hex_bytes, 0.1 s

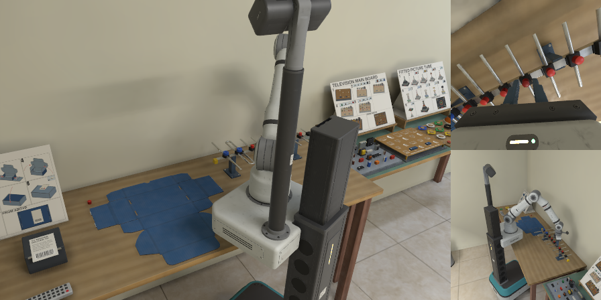R 291 872 1673, 0 100 0, 99 0 13, 28. Base. Camera 1003, 1 49 87, 100 -2 0

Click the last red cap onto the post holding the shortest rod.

7FD7F47B2800800800BEE800800800
